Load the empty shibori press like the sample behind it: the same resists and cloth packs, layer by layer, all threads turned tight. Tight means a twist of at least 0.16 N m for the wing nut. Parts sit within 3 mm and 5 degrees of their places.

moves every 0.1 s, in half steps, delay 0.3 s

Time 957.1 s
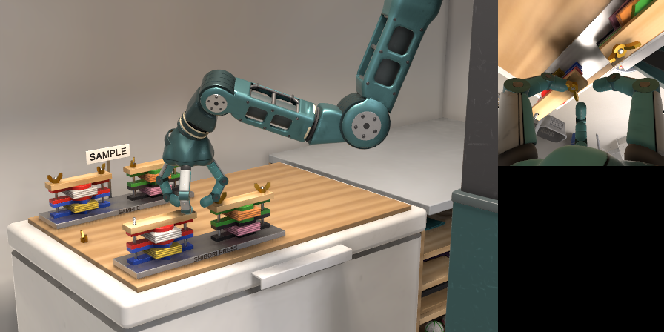C516 R472623618500600500579500439042t500471636i525514636m475515636e551579612

R512478493500500500500t500502499
R509472504500474500500t500503499
R505482505t500504499
R501494502t500503499
R498498500500498500500t500501499
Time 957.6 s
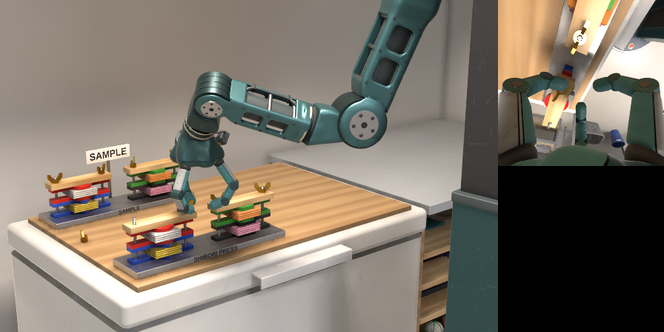C516 R476622616500600500553500415043t500469637i525514636m475515636e550579610

Rt500499500
hold
R500500500
R500500500500496500500
R495494495500466500500
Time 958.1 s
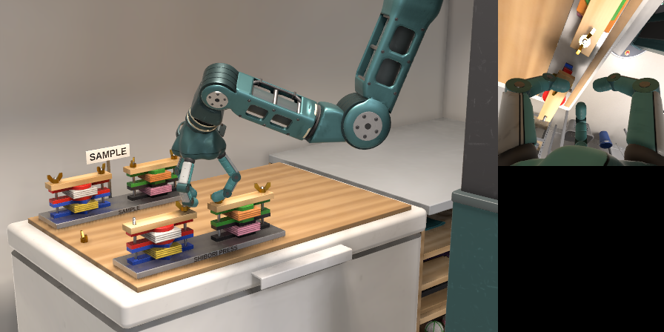C516 R477619616500600500560500420040t500472636i525514636m475515636e551579610

R489488487500430500500
R483496484500408500500
R483508486500408500500
R489522493498440501500
R496532501
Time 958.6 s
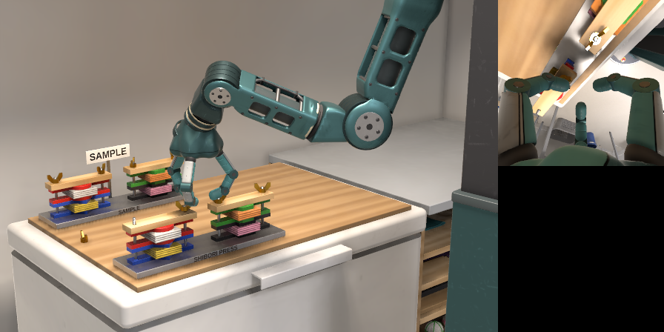C516 R475618614500600501583500444041t500472636i525514636m475515636e553580611

R494526515500516500500
R490510526500544500500
R492502527500558500500
R503500521500562500500
R514500511502562500500t500499500
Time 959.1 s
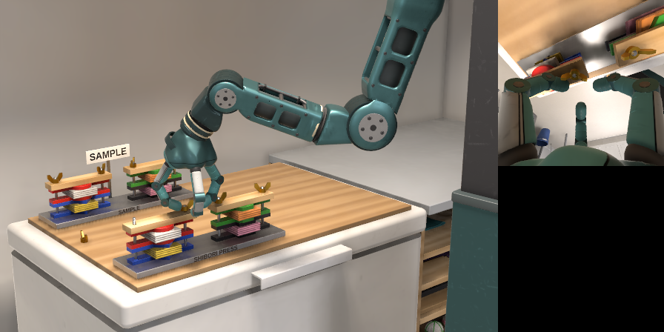C516 R473623614501600500596499473041t500472636i525514636m475515636e554580613

R520500501502562500500t500499500
R521500489500560500500
R517498479500554500500
R513486487500520498500
R511472498500478498500t500503499
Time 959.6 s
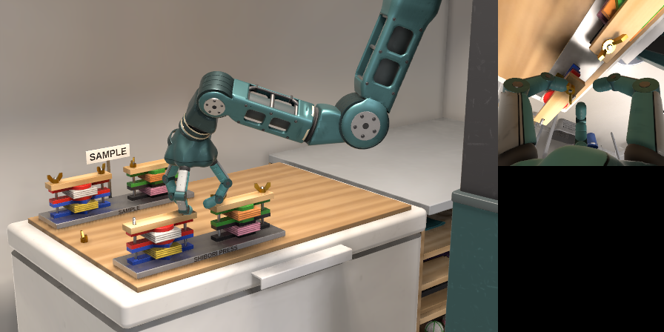C516 R474624618500600500564500423042t500470637i525514636m475515636e550579611

R500470498500440500500
R490478491500416500500t500504499
R483492486500404500500t500503499
R483508486500408500500t500500499
R488524491500440502500t500499500
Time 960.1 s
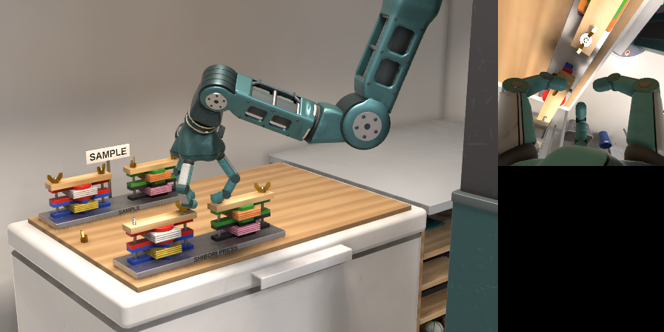C516 R477620616500600500566500425042t500470637i525514636m475515636e551579611

R494532501
R492524515498516500500
R490510526500544500500
R494502527500558502500
R503500521500562500500
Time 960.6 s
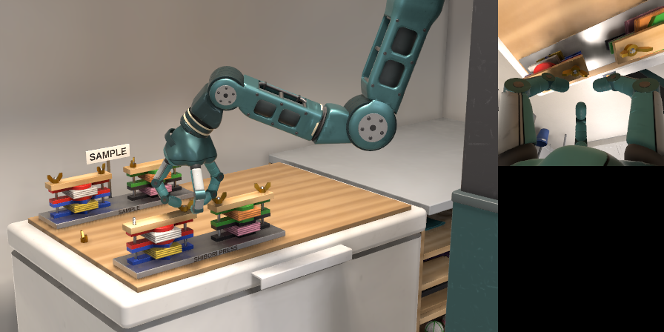C516 R473622613500600500597500477041t500472636i525514636m475515636e554580613

R514500511500562500500t500499501
R520500501502560500500
R521500489500560500500
R518498477500556498500
R513486487500522498500
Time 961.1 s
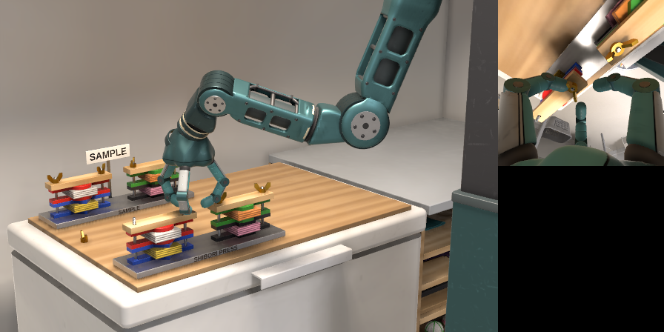C516 R473624618500600500576500435042t500471636i525514636m475515636e551579612

R511472498500478500500t500502499
R500470500500438500500t500503498
R490478491500416500500
R483492484500404500500
R483508486500408500500
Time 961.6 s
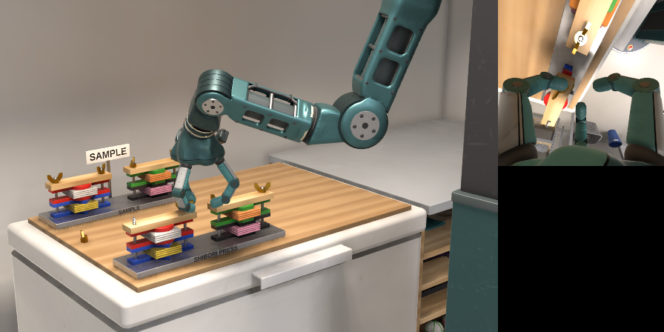C516 R477621616500600500556500417043t500469638i525514636m475515636e550579610

R487524493500438502500t500499500
R494532501500478502500
R493524513500518500500
R490510526500546500500
R494502527500558502500
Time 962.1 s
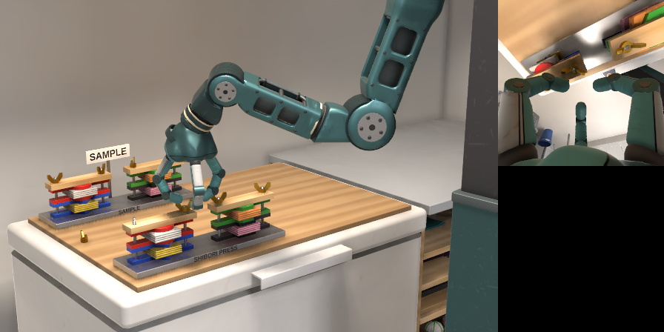C516 R473621613500600500597500476041t500472636i525514636m475515636e554580613

R503500521500560500500t500500501
R514500511500560500500
R520500501500560500500
R521500489500560500500
R517498479500556498500
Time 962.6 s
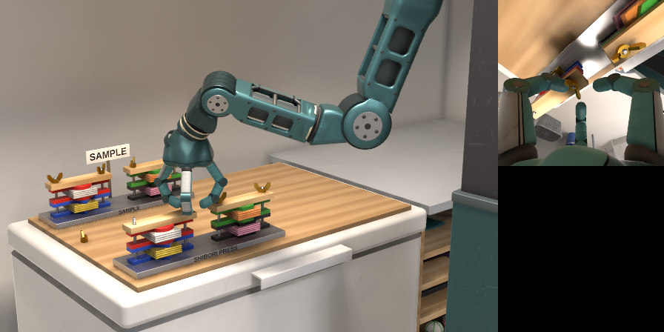C516 R472624617500600500583500444041t500471636i525514636m475515636e551580612

R513486487500522498500
R509472498500478500500t500502499
R500470498500438500500t500503499
R492478492500416500500
R483492486500406500500
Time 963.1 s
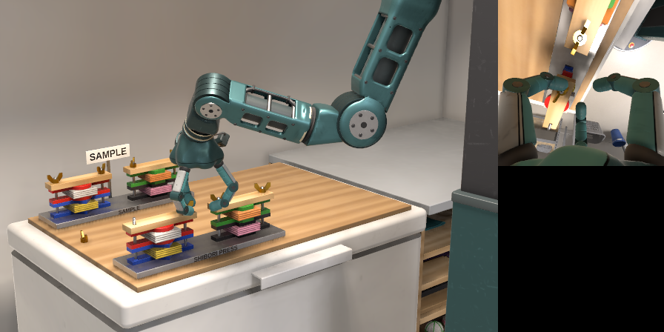C516 R477622616500600500553500415042t500469638i525514636m475515636e550579610

R481508485500408500500t500500499
R486522490500438502500t500499500
R494532499500478502500
R493526511500524500500
R489510522500560500500
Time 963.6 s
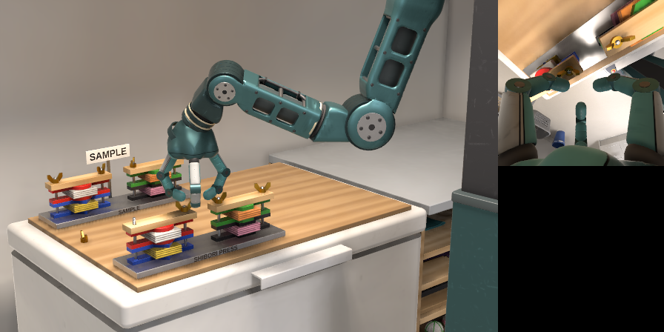C516 R474620613501600500596499473041t500472636i525514636m475515636e554580612

R487500520500578502500
R494500515500582500500
R502500509502580500500
R507498506502574500500
R509486506500534500500
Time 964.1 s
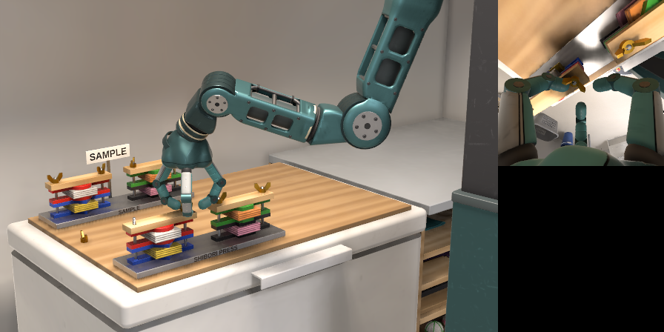C516 R471624616500600500584500445041t500472636i525514636m475515636e551579612

R506472508500484500500
R501470506500440500500t500501499
R492478506500416500500
R486494507500406500500
R484506506500408500500
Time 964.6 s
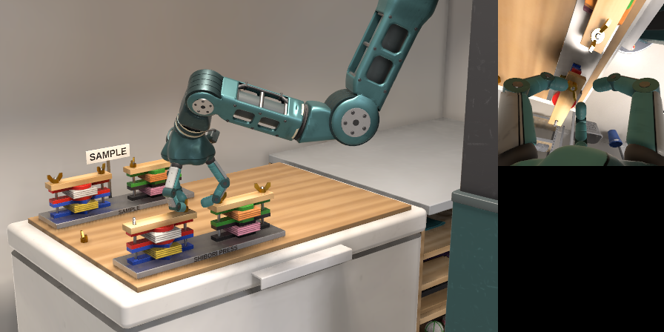C516 R472621618500600500557500418042t500470637i525514636m475515636e546578610

R490522506500438500500
R495530503
R500528500
R500516498500500502500
hold
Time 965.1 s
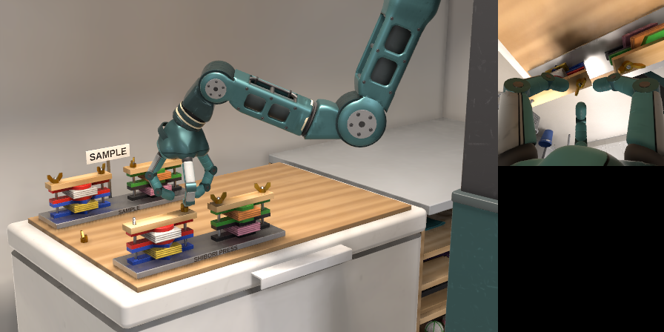C516 R469622619501600500597499477041t500471636i525514636m475515636e551579614

hold
R501500502
hold
hold
R500500500
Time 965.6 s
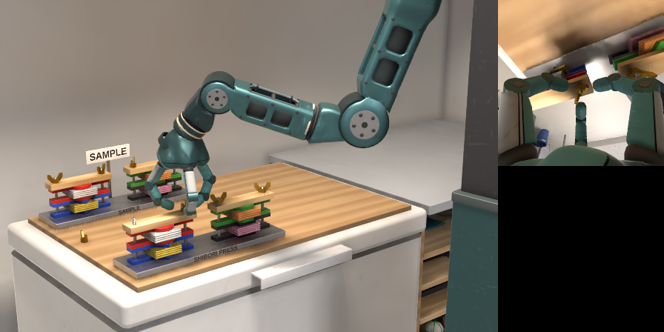C516 R469625619500600500598500478041t500471636i525514636m475515636e551580614

Rt500505500i496498500m504498500
hold
Ri496498500m504498500
Rt500503500i496497500m504498500
Ri496498500m504498500
Rt500503500i496498500m504498500
Rt500503500i496497500m504498500
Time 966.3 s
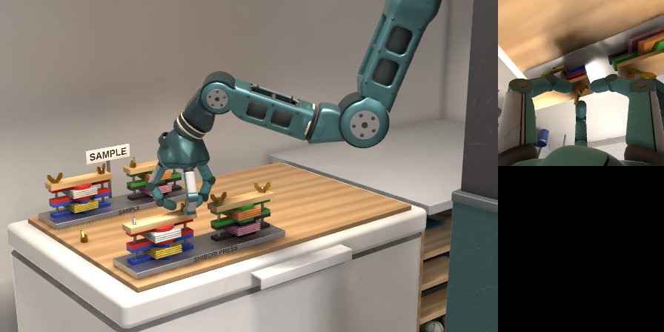C516 R469625619500600500597500478032t500476636i521512636m478512636e552580614

Rt500504500i496497500m504498500
Rt500504500i496497500m504498500
Rt500504500i496497500m504498500
Rt500504500i495497500m504498500
Rt500504500i495497500m504498500
